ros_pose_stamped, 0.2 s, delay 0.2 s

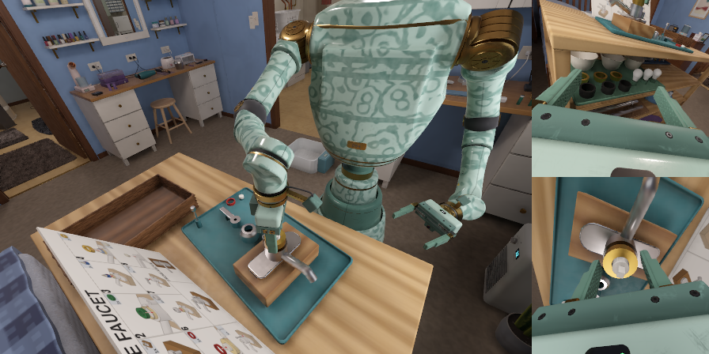R 565 -90 124, 0 0 -100, 96 28 0, 58. L 270 210 -26, 74 -67 -7, -67 -74 6, 110. Base. Camera 867 89 567, -67 -42 -61, -47 88 -8
right_pose: {position: {x: 0.5646, y: -0.0902, z: 0.1238}, orientation: {x: 0.600, y: 0.800, z: 0.002, w: 0.000}}
right_gripper: {position: 0.0583}
left_pose: {position: {x: 0.2700, y: 0.2102, z: -0.0262}, orientation: {x: 0.690, y: -0.243, z: 0.629, w: 0.263}}
left_gripper: {position: 0.1100}
base: {forward: 0.0000, left: 0.0000, turn_left: 0.000}

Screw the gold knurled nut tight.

right_pose: {position: {x: 0.5649, y: -0.0901, z: 0.1237}, orientation: {x: 0.549, y: 0.836, z: 0.003, w: 0.001}}
left_pose: {position: {x: 0.2697, y: 0.2101, z: -0.0261}, orientation: {x: 0.690, y: -0.243, z: 0.629, w: 0.263}}
base: {forward: 0.0000, left: -0.0001, turn_left: 0.000}
